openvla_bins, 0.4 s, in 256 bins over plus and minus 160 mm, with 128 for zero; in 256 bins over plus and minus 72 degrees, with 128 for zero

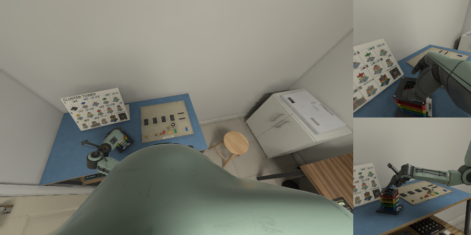R -444 109 835, -46 -7 88, 71 -63 32, 38, tips 20 17 149, 20 95 150, 8 53 89, -13 48 80. Base. Camera 941, 0 -53 -85

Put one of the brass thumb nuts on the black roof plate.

128 118 112 111 143 120 63 128 136 127 128 122 127 128 128 127 128 128 127 128 128 128
